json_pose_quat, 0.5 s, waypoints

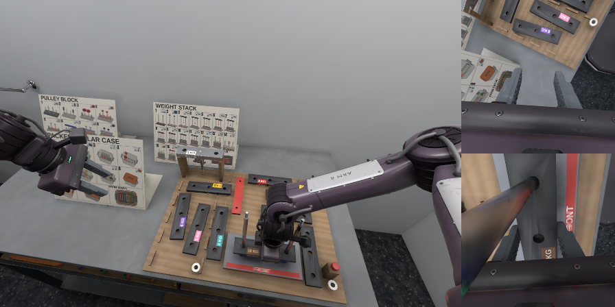R 376 -141 82, 9 -2 -100, -97 22 -9, 50. L 470 294 358, 21 -32 -92, -97 -15 -17, 45. Base. Camera 139 -5 762, 71 -5 -70, -7 -100 0
{"right": {"position": [0.376, -0.141, 0.082], "rotation": [0.025, -0.625, 0.779, -0.036], "gripper": 0.050}, "left": {"position": [0.470, 0.294, 0.358], "rotation": [0.051, 0.734, -0.651, 0.189], "gripper": 0.045}, "base": [0.000, 0.000, 0.000]}

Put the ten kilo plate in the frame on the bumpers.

{"right": {"position": [0.375, -0.141, 0.070], "rotation": [0.027, -0.625, 0.779, -0.035], "gripper": 0.040}, "left": {"position": [0.469, 0.294, 0.357]}}
